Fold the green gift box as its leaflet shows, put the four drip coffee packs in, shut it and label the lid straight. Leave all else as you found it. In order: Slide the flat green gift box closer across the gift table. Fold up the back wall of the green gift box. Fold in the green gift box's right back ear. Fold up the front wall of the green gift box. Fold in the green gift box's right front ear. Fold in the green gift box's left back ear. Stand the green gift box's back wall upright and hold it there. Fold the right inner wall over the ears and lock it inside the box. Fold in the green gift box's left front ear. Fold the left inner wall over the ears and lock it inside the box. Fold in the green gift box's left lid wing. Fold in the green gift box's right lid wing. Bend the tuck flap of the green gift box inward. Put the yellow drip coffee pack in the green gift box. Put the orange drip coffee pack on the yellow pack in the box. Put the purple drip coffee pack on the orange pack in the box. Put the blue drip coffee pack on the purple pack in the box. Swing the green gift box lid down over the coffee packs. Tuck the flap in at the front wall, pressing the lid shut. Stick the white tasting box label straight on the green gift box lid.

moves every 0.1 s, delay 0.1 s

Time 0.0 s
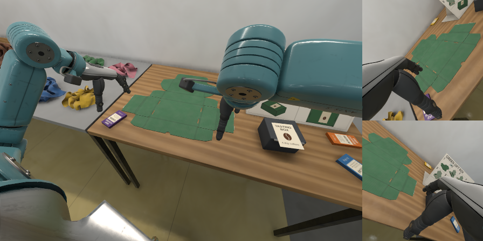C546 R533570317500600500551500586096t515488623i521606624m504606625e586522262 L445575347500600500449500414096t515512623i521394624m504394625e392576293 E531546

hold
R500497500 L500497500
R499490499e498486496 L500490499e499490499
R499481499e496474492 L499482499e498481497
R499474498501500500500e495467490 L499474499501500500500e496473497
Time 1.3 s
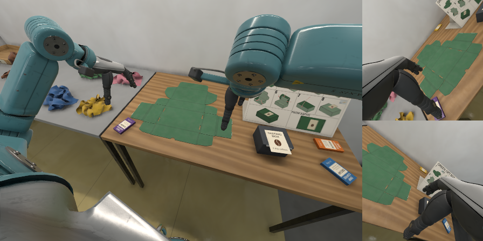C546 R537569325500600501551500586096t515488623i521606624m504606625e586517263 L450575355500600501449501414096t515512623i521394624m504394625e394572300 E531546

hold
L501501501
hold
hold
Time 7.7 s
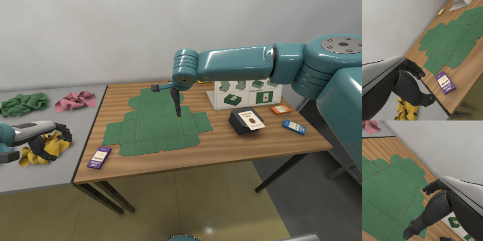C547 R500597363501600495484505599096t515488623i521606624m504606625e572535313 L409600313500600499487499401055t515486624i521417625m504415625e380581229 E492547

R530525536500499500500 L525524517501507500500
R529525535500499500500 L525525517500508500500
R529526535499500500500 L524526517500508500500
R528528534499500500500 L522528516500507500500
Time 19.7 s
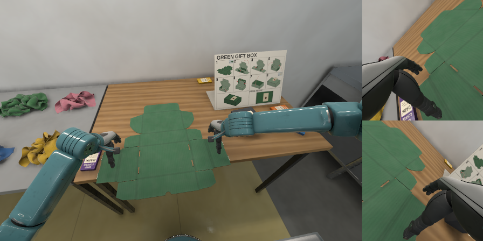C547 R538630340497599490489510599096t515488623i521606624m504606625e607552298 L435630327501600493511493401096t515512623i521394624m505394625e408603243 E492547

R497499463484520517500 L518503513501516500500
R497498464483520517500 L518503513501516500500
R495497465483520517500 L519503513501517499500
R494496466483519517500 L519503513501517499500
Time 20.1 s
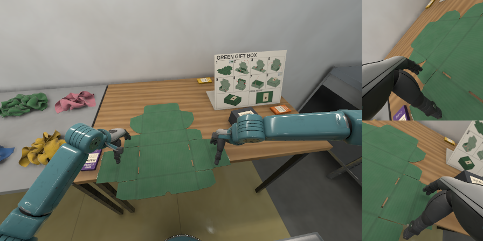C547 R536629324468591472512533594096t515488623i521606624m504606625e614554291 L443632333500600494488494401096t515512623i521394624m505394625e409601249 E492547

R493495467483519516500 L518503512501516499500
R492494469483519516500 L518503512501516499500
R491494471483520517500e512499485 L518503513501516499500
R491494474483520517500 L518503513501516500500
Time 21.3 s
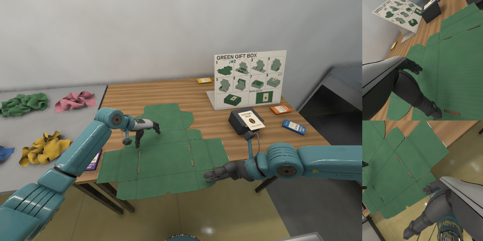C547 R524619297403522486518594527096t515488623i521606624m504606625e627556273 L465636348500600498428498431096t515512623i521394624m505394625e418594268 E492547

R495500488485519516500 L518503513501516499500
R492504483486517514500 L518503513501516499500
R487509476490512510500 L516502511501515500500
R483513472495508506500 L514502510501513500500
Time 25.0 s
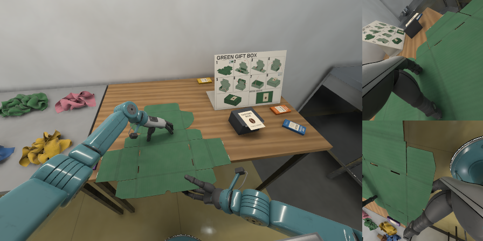C547 R507631297408497540497600501096t515488623i521606624m504606625e613595244 L476642357502600502408503461096t515513623i521394624m505395624e434584282 E492547

R496447516499491498500e506485541 Lt501499500m498496501
R496448522499491498500
R496450527500491497500 Lm497495501
R495452531500491497500 Lt501498500
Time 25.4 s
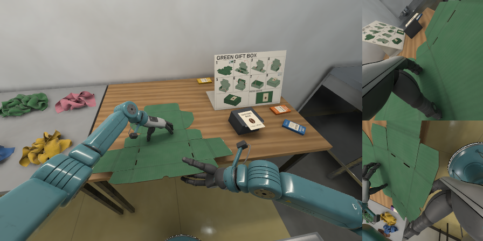C547 R505607303404502528502600499096t515488623i521606624m504606625e614589263 L476641357502600502408503461096t515513622i521394624m505395625e434584282 E492547

R494456536499491497500 Lm497495501
R493460540499492497500
R494471532500494498500 L499510499t501497501m497496501
R497486516 Lt501496501
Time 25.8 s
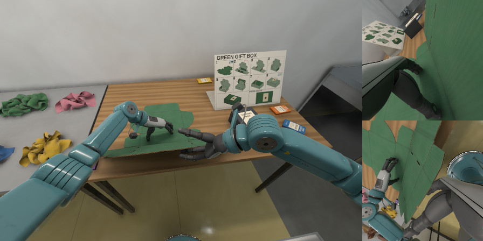C547 R503592315402506517506600499096t515488623i521606624m504606625e610584278 L476641357502600502408503461096t515513622i521394624m504394625e434584282 E492547

R502509493500502501500i500499501 Lt501494501
R506531471501506503500 Lt500493501
R508548459501509504500 Lt500496501
R507554460501510504500 Lm498498500
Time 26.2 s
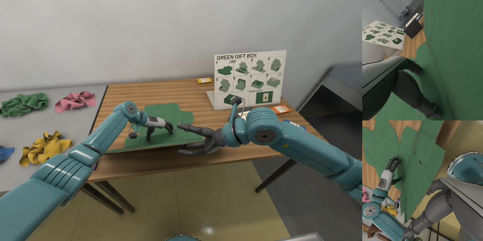C547 R504596311402504520504600499096t515488623i521604625m504606625e613586269 L476641357502600502408503461096t516510622i521394624m504392626e434584282 E492547

R506558467501511503500
R505562474501511503500i501502499 Lm498498500
R504560482500509503500 L500497498m498498500
R502553491500507502500 L500477498
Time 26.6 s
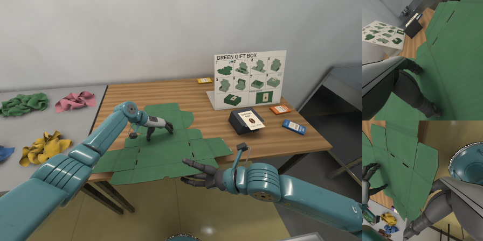C547 R506620299406499535499600501096t515488623i521603625m504606625e614594247 L476641357502600502408502461096t516510623i521394624m503392626e433584281 E492547

R505539491501503501500i500504499e492510470 L506466490503503503500t500500501m500500499
R510526483501499501500e501500474 L512472475510507504500t500503500m502502499
R516515476500495500500e512489481 L518486461515510505500t499504500m502502500e473524471
R520504471500491500500e523476494 L522493455518512505500
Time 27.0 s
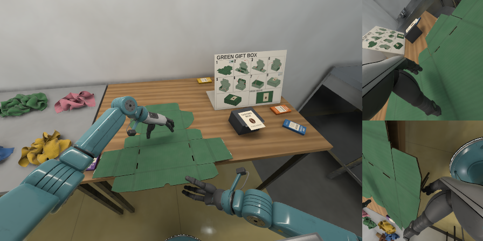C547 R509635293407496537496600502096t515488623i521604625m504606625e614594237 L479631350497599511406501467096t516510624i521394624m503392625e425590274 E492547

R522492473501489499500e530466508 L523500454518513505500m501501500
R522477483502488498500 L521509458516512504500
R520465495503489497500 L516519469512509503500
R518460503504489497500 L508528484507505502500
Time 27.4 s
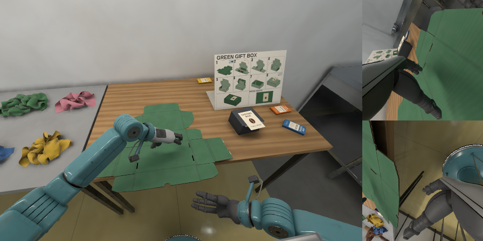C547 R517631284403497524498600503096t515488623i521605625m504606625e624583240 L487631334494594533402500481096t515512623i521394624m504394625e419597264 E492547

R516464513505489497500 L503530495
R513474534507490497500 L500527500
R511484554509491497500 L500519501
R512490563510491497500 L499513500499500500500
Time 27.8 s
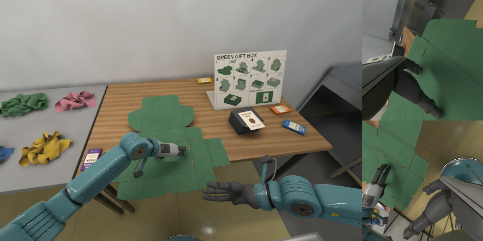C547 R524616292400501508502599512096t515488623i521605625m504606625e631565256 L489642331495592540401501486096t515512623i520393623m504394625e420601258 E492547

R513494565510492498500 Lt501500500
R513498565509494499500 Li503501501
R514502564508496500500 Lt503500500i504501501
R514504563508497500500
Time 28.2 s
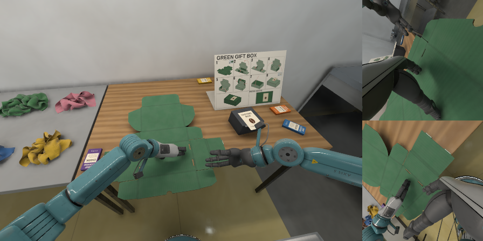C547 R529615318400504498503597525096t515488623i521605625m504606625e626571265 L489642331497592540401503486096t513513622i518394624m504394625e419601258 E492547

R513506561507498500500 Lt504499500i504502500
R510508558506499500500 L498510500i505501500
R508509556504500500500 Lt504499501
R507510554503500499500 Lt504499501i506502501
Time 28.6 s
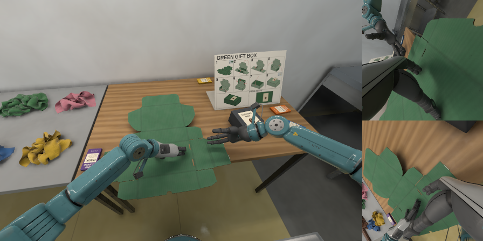C547 R534617343400503495501594534096t515488623i521605625m504606625e615580275 L489642331497592540401503486096t514513622i519393623m504394625e419601258 E492547

R505510553503501499500 Li506503501
R503512553503501499500 Lt505499500i506504501
R499513550503501499500 Lt504500499i505506502
R494514542503500499500 Lt505501499i505509503
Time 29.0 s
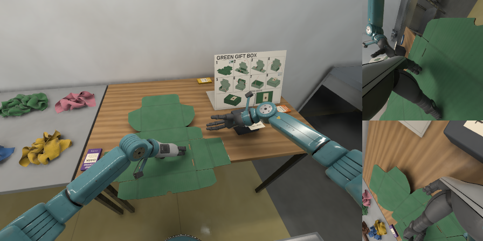C547 R536621364400504494501592538096t515488623i521605625m504606625e599582289 L489642331497592540401503486096t515513622i521393623m504394625e419601258 E492547

R489515534503499499500 Lt504503499i504512504
R489514527 Lt503504499i504513504
R493509515501500499500 Lt504503498
Lt505502499i504513503
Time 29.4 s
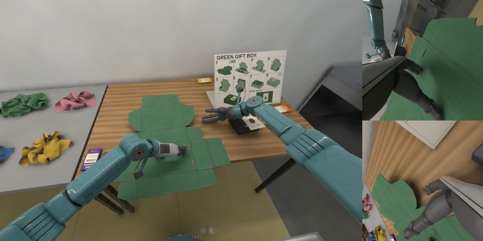C547 R531626377400504493501591542096t515488623i521605625m504606625e582579300 L490642331498592540401504486096t515515621i521396624m504394625e420601258 E492547

Li504514503
Lt503501500i504514503
Lt503500500
hold
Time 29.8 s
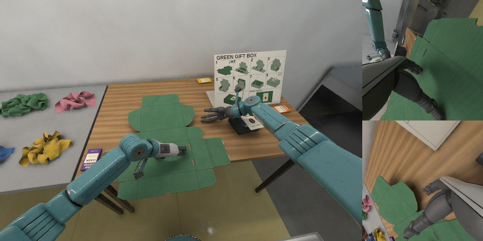C547 R531626377400505493501591542096t515488623i521605625m504606625e582579300 L490642331498592540401504486096t517517620i521396625m504394625e419601258 E492547

Lt502499500i505514503
R500501502 Lt501499500
hold
Lt500499500
hold
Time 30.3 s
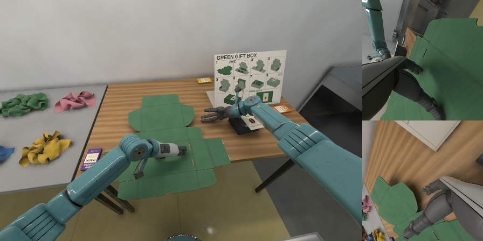C547 R531626378400505493502591542096t515488623i521605625m504606625e581579301 L490642331498592540401505486096t517517619i521397625m504394625e419601258 E492547

hold
R485503502 Lt500499500
R470505502500499500500
R459504499 Lt499499500
R456502496
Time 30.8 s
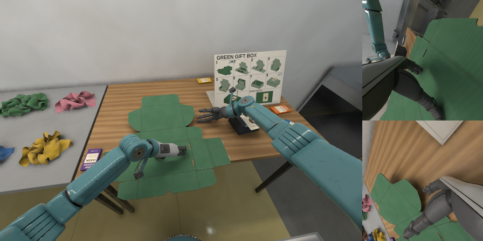C547 R521627378400505492501591542096t515488623i521605625m504606625e576580301 L490642331499592540401505485096t516516619i521396624m504394625e420601258 E492547

R455500494 Lt499500501
R457498492 Lt499500501
R471489486500497499500
R487480478500493499500
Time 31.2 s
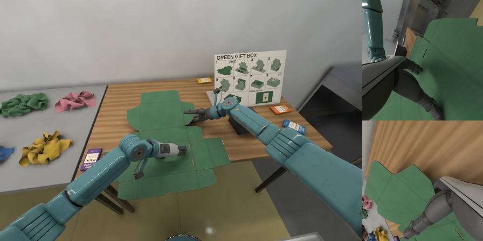C547 R505626373401505491501591542096t515488623i521605624m504606625e575583300 L490642331499592540401505485096t515517620i521396625m504394625e420601258 E492547

R499474473503489498500 Lt499499500
R503474472506485499500 Li505514503
R505479472510482501500
R507485473513481503500
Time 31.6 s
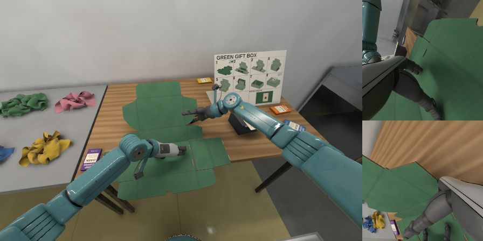C547 R505617363403508476496588547096t515488623i521605624m504606625e584582297 L490642331499592540401505485096t515516619i521396625m504394625e419601258 E492547

R509492474516481505500
R509497475518482506500
R509500475519484507500i499501499 Li505514503
R509503476520485508500m498496500
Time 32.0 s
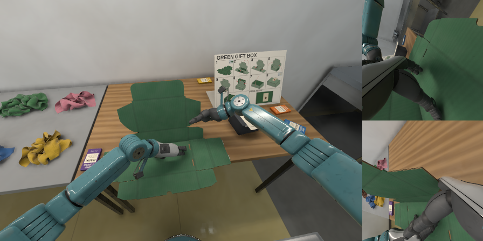C547 R510614350413510452473571565096t515488623i521605624m506609625e592585291 L490642331499592540401505485096t515516619i521396625m504394625e419601258 E492547

R509507476520486508500
R509510476520486508500i500503499m497495501
R510512476519487507500i501503499
R509514476517488507500m497495501
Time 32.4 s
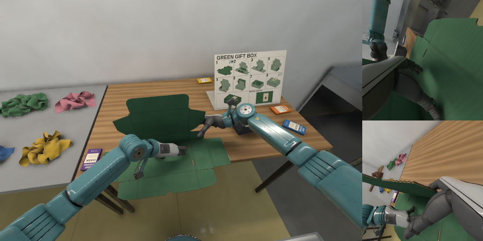C547 R514616340422517440452545576096t515488623i521604625m505607625e594590285 L490642331499592540401505485096t514516619i521396625m504394625e419601258 E492547

R508516477515491507500e499516482
R506517480512493507500m497496501e487526477
R504513488e485522482
R502509494e491511491
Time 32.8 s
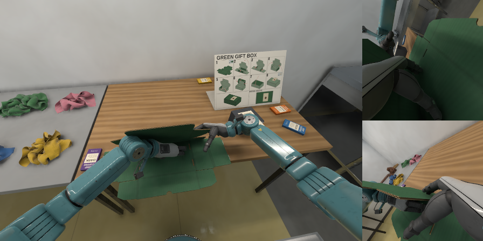C547 R517621332426521437442526577096t515488623i521604625m504607625e593596279 L490642331499592540401505485096t514516619i521397625m504394625e419601258 E492547

Rm497495501
Rm497494501
Lt501500500
R498500506493503496500m497493501
R493493520483508492500
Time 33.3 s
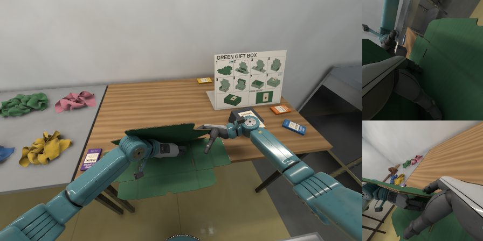C547 R517621332426521437441525577096t515488623i521604625m505608625e591599277 L490642331499592540401505485096t514516619i521396625m504394625e419601258 E492547

R490487531475513489500
R489485535472515487500m498497501
R489490533473515487500
R489499530474516488500m499500500
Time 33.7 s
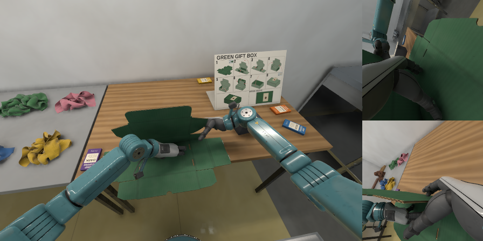C547 R513616344418513445461558572096t515488623i521604625m502603626e589592287 L490642331499592540401505485096t515516619i521396625m504394625e419601258 E492547

R494509527476516489500
R502518524480515491500m500502499
R515522518485514493500m501502499
R528523511491512494500m502502500
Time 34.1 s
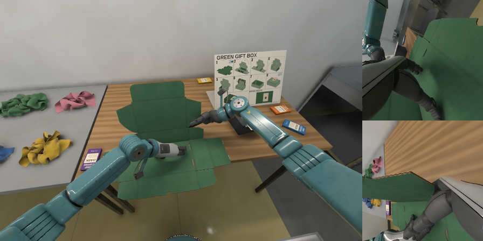C547 R511620355409510460485582555096t515488623i521604625m502604626e585588292 L490642331499592540401505485096t515516619i521396625m504394625e419601258 E492547

R534517500495510496500m502502500
R529507487497510497500
R517497475499510498500
R504491467500509500500i500502499
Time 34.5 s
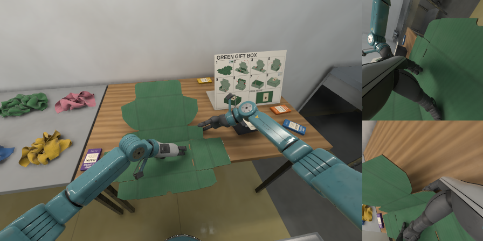C547 R523625354404513474498587550096t515488623i521604625m504606625e597590283 L490642331499592540401505485096t515516619i521396625m504394625e419601258 E492547

R491491465500509501500
R480492468499509500500
R471495475499509500500e504508483
R465498485499510501500i500504499m499498500
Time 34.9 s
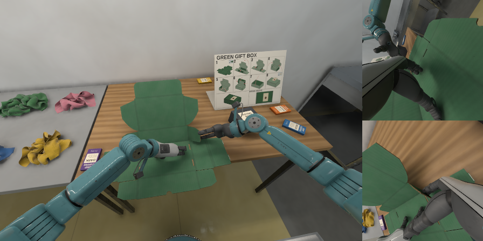C547 R520622342402513485504586550096t515488623i521603625m505607625e605591274 L490642331499592540401505485096t515516619i521397625m504394625e419601258 E492547

R463502494500510501500i500505498
R466506501500509501500
R475507504500507501500i500501500
R487504503
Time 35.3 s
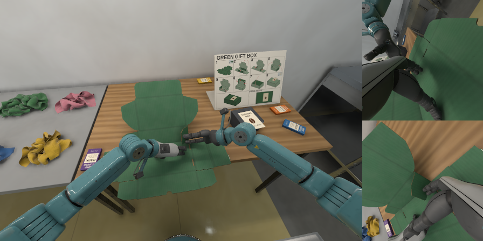C547 R506622339401513499510586550096t515488623i521607624m504606625e600596272 L490642331499592540401505485096t515516619i521396625m504394625e419601258 E492547

Ri500498501m500501500
hold
R510499500499497500500
R526495499499492500500i499499500
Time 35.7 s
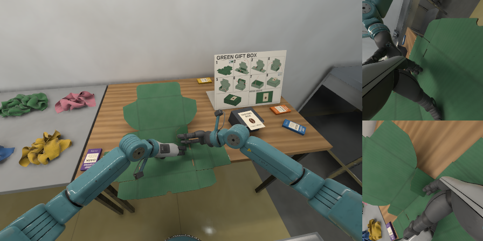C547 R503623339401512502511586549096t515488623i521606624m504606625e598597272 L490642331499592540401505485096t515516619i521396625m504394625e419601258 E492547

R538493498498491500500
R541493498496493501500i500501500
R537494494492497502500
R532492489487502503500
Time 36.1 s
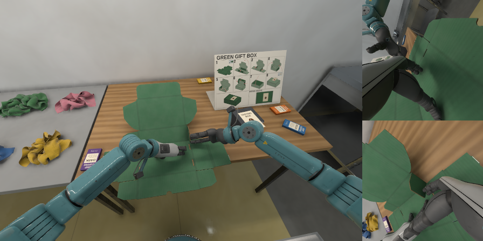C547 R518620338401511491506589546096t515488623i521606624m504606625e609590271 L490642331499592540401505485096t515516619i521396625m504394625e419601258 E492547

R522493477486505503500
R510496464487505503500
R501499454488504504500
R497501451488504504500
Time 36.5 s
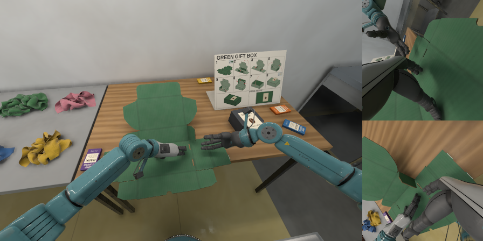C547 R526617326400506496504596528096t515488623i521606624m504607625e618584262 L490642331499592540401505485096t515516619i521396625m504394625e419601258 E492547

R496502451489504504500
R493504451490505504500
R490507452491506504500
R487510453491507503500e505501474
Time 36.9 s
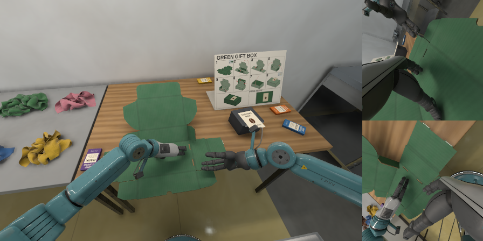C547 R524618308400501502501599515096t515488623i521606624m504607625e624580254 L490642331499592540401505485096t515516619i521396625m504394625e419601258 E492547

R485511454492508503500e500507471
R483512454492508503500e495512466
R487509464494506502500e494510471 Lt501500500
R493505483497503501500
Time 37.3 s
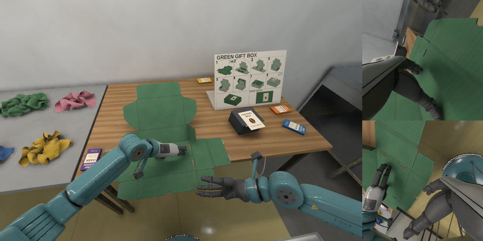C547 R518622289401497513497600503096t515488623i521606624m504607625e624582242 L490642331499592540401505485096t515516619i521396625m504394625e419601258 E492547

R498502497
hold
hold
R499522501500505501500
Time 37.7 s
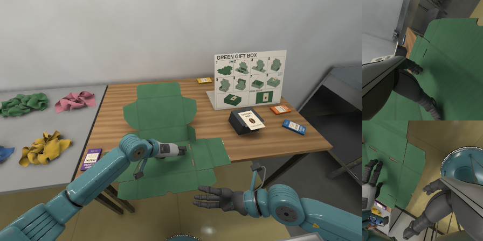C547 R517623285401496516496600501096t515488623i521606624m504607625e623584238 L490642331499592540401505485096t515516619i521396625m504394625e419601258 E492547

R496542503500511501500
R492542511500514501500
R489528521500515501500
R488511528500514500500
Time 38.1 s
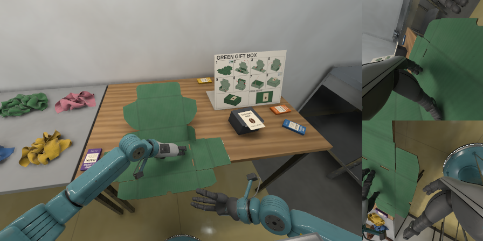C547 R515635287404495528495600502096t515488623i521606624m504607625e617591231 L490642331499592540401505485096t515516619i521396625m504394625e419601258 E492547

R488496528499512499500
R491480519499506498500
R495469510499499498500
R497463508499491497500
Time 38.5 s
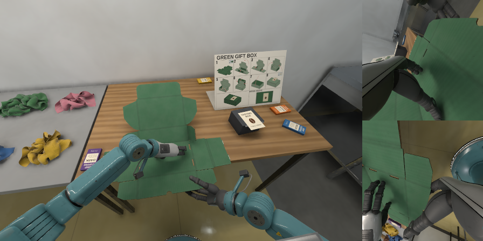C547 R511633297409496542496600501096t515488623i521606624m504607625e605601226 L490642331499592540401505485096t515516619i521396625m504394625e419601258 E492547

R496462513499485496500
R494465520499483495500i500498501
R494471527499483495500i500497501
R493478532499484495500
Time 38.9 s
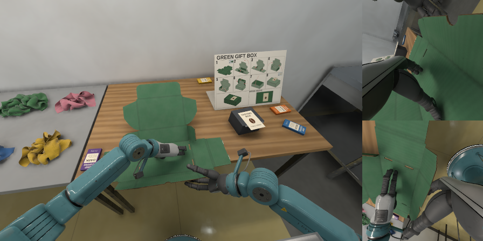C547 R509621301404501527501600499096t515488623i521609623m504607625e608600240 L490642331499592540401505485096t515516619i521396625m504394625e419601258 E492547

R493484536500485495500i501494502
R493492536501486496500i502495502
R494498532501489497500i503497501
R496500521501493498500
